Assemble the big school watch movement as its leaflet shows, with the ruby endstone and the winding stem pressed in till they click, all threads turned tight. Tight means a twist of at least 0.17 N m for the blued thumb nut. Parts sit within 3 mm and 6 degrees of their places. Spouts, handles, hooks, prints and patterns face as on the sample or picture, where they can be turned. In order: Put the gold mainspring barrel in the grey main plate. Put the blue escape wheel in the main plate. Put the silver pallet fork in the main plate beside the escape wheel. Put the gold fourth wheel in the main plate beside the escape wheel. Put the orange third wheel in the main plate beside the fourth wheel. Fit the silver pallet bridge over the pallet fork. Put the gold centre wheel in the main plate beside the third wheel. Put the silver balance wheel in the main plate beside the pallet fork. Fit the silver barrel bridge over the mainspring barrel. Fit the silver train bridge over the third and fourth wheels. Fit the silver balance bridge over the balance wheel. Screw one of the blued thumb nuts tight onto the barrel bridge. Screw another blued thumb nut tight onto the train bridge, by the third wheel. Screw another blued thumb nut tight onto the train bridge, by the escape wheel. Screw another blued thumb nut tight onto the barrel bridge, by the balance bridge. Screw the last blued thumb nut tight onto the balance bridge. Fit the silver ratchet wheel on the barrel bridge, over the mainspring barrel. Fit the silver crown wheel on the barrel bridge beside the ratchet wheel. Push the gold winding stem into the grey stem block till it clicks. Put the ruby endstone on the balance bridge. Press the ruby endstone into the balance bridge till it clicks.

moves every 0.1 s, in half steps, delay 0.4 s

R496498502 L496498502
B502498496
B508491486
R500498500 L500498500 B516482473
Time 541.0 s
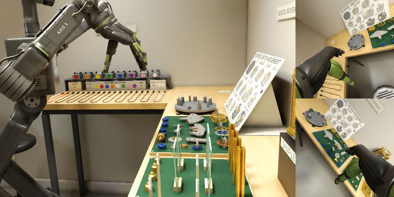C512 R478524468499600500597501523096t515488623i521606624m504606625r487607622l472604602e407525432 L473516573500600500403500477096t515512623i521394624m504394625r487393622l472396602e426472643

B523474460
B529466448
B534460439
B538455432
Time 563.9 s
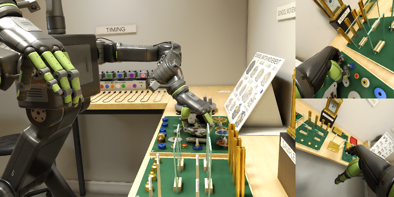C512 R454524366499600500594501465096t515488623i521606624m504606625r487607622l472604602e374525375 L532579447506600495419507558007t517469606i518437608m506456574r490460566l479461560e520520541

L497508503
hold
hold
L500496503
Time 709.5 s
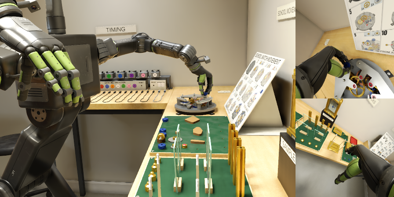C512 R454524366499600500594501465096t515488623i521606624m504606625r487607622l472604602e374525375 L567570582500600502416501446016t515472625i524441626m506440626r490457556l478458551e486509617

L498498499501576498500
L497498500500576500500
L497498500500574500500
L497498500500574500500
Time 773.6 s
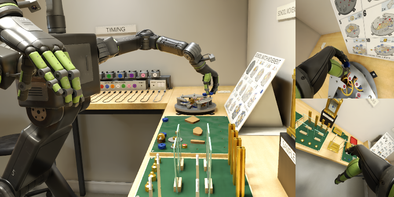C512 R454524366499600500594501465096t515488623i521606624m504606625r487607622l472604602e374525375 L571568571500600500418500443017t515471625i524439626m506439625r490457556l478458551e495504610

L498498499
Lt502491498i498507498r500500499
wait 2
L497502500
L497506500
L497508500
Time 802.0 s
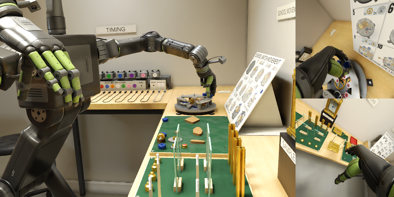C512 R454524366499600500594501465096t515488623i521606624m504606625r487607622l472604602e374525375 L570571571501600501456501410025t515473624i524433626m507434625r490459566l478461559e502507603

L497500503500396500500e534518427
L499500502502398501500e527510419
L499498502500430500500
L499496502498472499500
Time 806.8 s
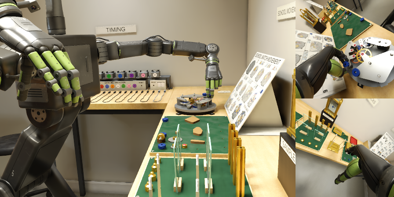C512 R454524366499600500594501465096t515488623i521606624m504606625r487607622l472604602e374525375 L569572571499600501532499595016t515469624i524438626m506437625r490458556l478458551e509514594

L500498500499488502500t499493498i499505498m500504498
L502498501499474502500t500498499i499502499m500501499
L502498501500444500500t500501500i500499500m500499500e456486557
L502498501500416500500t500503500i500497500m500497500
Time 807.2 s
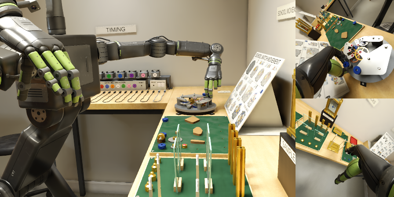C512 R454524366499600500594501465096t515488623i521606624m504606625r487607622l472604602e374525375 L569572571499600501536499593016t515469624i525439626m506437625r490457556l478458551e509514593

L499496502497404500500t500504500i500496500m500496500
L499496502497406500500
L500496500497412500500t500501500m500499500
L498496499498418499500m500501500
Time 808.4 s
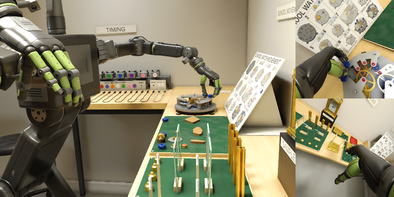C512 R454524366499600500594501465096t515488623i521606624m504606625r487607622l472604602e374525375 L570572571499600500409499541025t514473624i524433626m506434625r490458560l478460555e483513619

L502498501500400500500l500500502
L502496501502394501500
L500498500502394501500r500500501e571480431
L500500500502394501500
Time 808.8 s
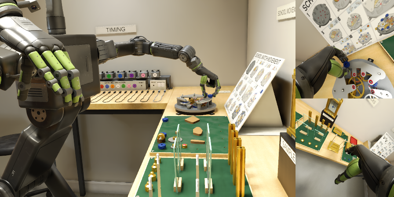C512 R454524366499600500594501465096t515488623i521606624m504606625r487607622l472604602e374525375 L570572571500600500401500484024t515473624i524433626m506434625r490460565l479461558e488511616

L499498502502392501500e563484420
L499500502499392502500
L499498502499394502500
L497498500499394502500
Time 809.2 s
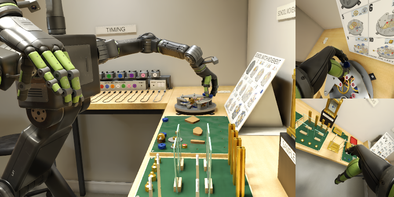C512 R454524366499600500594501465096t515488623i521606624m504606625r487607622l472604602e374525375 L570571571501600500433501426024t515473625i524433626m506434625r490460566l478461560e499508606

L496500502500394503500e538518425
L497502503500394503500e530510421
L499500502500400500500e526508423
L499496502501434498500
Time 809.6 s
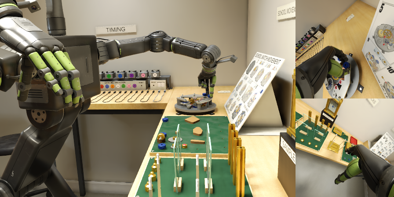C512 R454524366499600500594501465096t515488623i521606624m504606625r487607622l472604602e374525375 L570571571501600501516501401024t515473625i524434626m506434625r490460566l478461560e513509586

hold
hold
L499498504498500499500
hold
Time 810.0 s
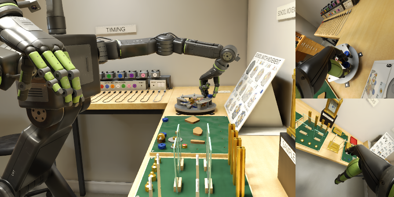C512 R454525366499600500594501465096t515488623i521606624m504606625r487607622l472604602e374525375 L570572571499600501575502434024t515473624i524434626m506434625r490460566l478461560e518510574

Lt500495500i500506500m500504500
L499500502500502500500m500505500
Lt500499500i500506500m500505500
L497498500500508500500t500498500i500502500m500501500
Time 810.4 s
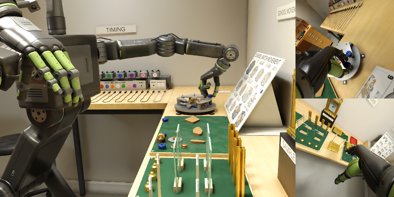C512 R454524366499600500594501465096t515488623i521606624m504606625r487607622l472604602e374525375 L570572571500600501582501442024t515473624i524434626m506434625r490460566l478461560e519511572

L499498502500518500500t500493498i499503499m500502499r500500499l501500499
L499500502500550500500t501488497i499505498m500503498r500500497l501500497
L499500502500584500500t501488497m500504498e481470552
L497498503500602500500i499506498m500505498r500500497l501500497
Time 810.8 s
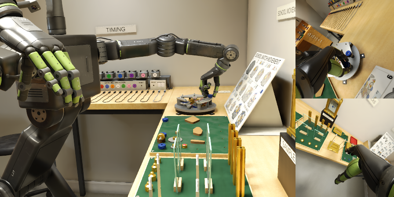C512 R454524366499600500594501465096t515488623i521606624m504606625r487607622l472604602e374525375 L570572571499600501581501441019t515472625i524438626m506437626r490460566l478461560e518511572

L497498503498606499500t500489497r500500497l501499497
L497498503498604499500e459476573
L497498503500604500500r500500497l500500498
L499498502501606498500m500504499r500499497l500500498
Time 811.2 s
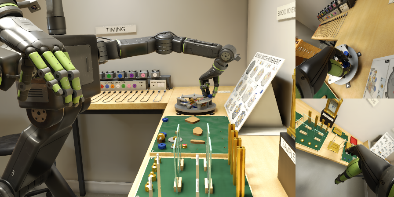C512 R454524366499600500594501465096t515488623i521606624m504606625r487607622l472604602e374525375 L570572571500600501555501416017t516469625i524438626m506437625r490460564l479461557e516507578

L499500502500606500500
L497498503500606500500r500499497l500499498
L497498503500604500500
L499498502498604499500
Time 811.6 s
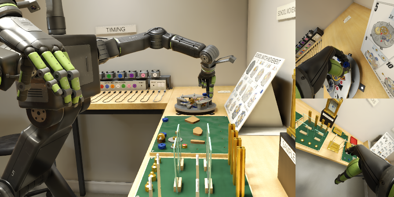C512 R454524366499600500594501465096t515488623i521606624m504606625r487607622l472604602e374525375 L570572571500600501479501402016t516470625i524439625m506438625r490460561l479460555e508502594

L500498503498602499500t499489497r500499499l500499499
L499498504498592499500
L500498503498580499500
L500500503498576499500t498489497r499499499
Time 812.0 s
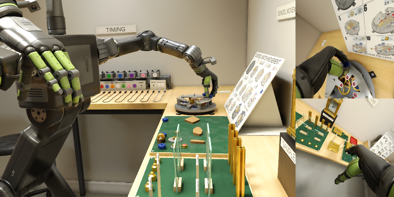C512 R454524366499600500594501465096t515488623i521606624m504606625r487607622l472604602e374525375 L570572571500600501415500447016t516470625i524438626m506438625r490459557l479459552e494506610

L500498503498572499500
L500498503500570500500
L502498504500570500500
L500498503500572500500
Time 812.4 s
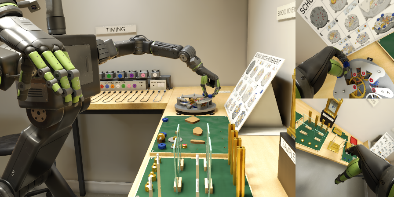C512 R454524366499600500594501465096t515488623i521606624m504606625r487607622l472604602e374525375 L570572571500600501401499514016t516469625i524438626m506438625r490458557l478459551e484511618

L500498503499574502500
L500498503499580502500
L502498501499586502500
L502498501500590500500
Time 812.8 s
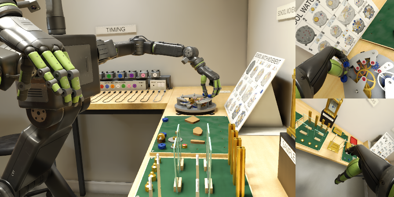C512 R454524366499600500594501465096t515488623i521606624m504606625r487607622l472604602e374525375 L569572571499600502422499563016t516469624i524438626m506438625r490458556l478458551e484512618

L502498501500596500500e581506416
L502498501499598502500
L500498500499566502500
L498498499499526502500t498491497m500506497r500499500
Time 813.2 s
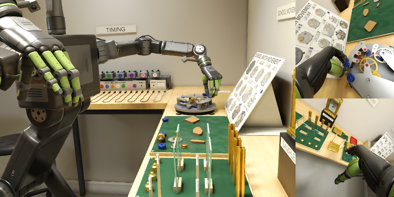C512 R454524366499600500594501465096t515488623i521606624m504606625r487607622l472604602e374525375 L569572571499600502479498598016t516469624i524438626m506437626r490458556l478458551e498512607

hold
hold
L500498500502490501500t498492498m500505498
L500498500500476500500t500497499i500503499m500502499
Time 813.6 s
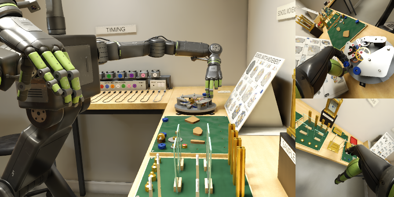C512 R454525366499600500594501465096t515488623i521606624m504606625r487607622l472604602e374525375 L569572571499600501534500594016t516468624i524437626m506437626r490458556l478458551e509514594

Re500498500 L500498500500446500500t500501500i500499500m500499500e457486560
L499498502500416500500t501503500i500497500m500497500
L499498502499406502500t500503500i499496500m500497500
L499498502497410500500
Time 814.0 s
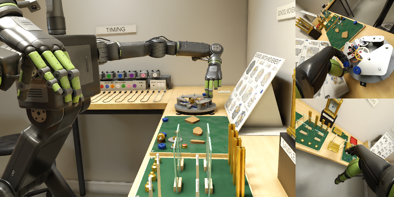C512 R454524366499600500594501465096t515488623i521606624m504606625r487607622l472604602e374525375 L569572571499600501533499595016t515469624i524438626m506437625r490457556l478458551e509514594

L498496499498414499500t500501500
L498496499498420499500i500498500r500501501l500500501
L498496499498426499500i500499500r500501502
L498498499500428500500r500500504l500502504
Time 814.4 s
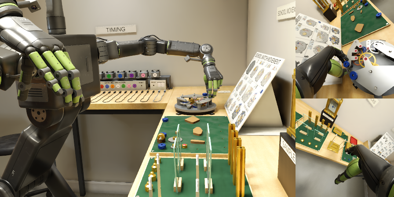C512 R454524366499600500594501465096t515488623i521606624m504606625r487607622l472604602e374525375 L570572571498600501472498596023t515472624i524434626m506434625r490457556l478458551e493512612

L497498500499430502500i500501500r500501504l500500503
L497500500499430502500l501502505
L500498500500428500500r500503504l501500503
L500498500500424500500r500502504
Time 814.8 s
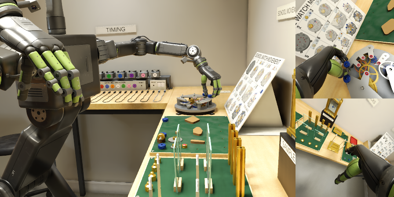C512 R454524366499600500594501465096t515488623i521606624m504606625r487607622l472604602e374525375 L570572571500600501424499564025t515473624i524432626m506433625r490458558l478459552e484512618

L502498501500420500500l500500502
L502498501500410500500r500500502l500501502e538484472
L500498500500400500500
L500496500500396500500r500499501
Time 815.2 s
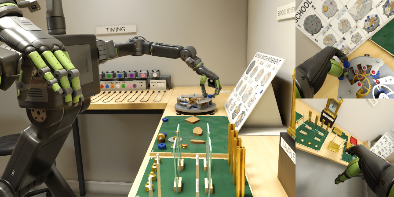C512 R454524366499600500594501465096t515488623i521606624m504606625r487607622l472604602e374525375 L570572571499600501403499523024t515473624i524433626m506433625r490459562l478460557e483513619

L500498500502394501500
L499498502502394501500e569482425
L499500502500394503500
L499498502500394503500e557492420
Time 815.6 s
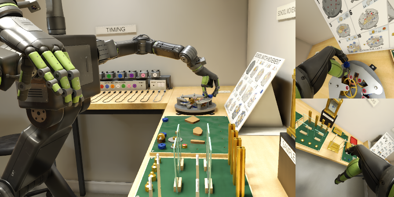C512 R454524366499600500594501465096t515488623i521606624m504606625r487607622l472604602e374525375 L570572571500600500409500459024t515473624i524433626m506433625r490461565l478461559e491510613

L499498502499392502500
L499498502500394500500
L497502500500394503500
L496502502499394502500e535512422
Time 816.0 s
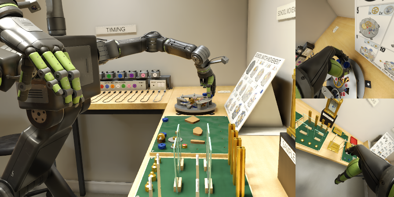C512 R454525366499600500594501465096t515488623i521606624m504606625r487607622l472604602e374525375 L570572571501600500465501406025t515473624i524433626m506433625r490460566l478461559e505507598

L497500503500398500500e526506423
L500494503501432498500
L499496502500472500500
L499496502498496499500
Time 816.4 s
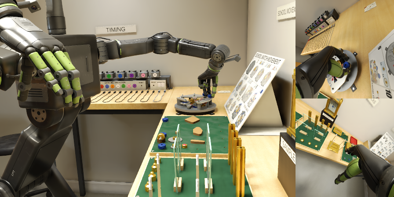C512 R454525366499600500594501465096t515488623i521606624m504606625r487607622l472604602e374525375 L570572571500600501543501410025t515473624i524433626m507433625r490460566l478461559e515510582

hold
hold
Lt500496500i500505500m500503500
L499500502500502500500t500495500i500506500m500505500
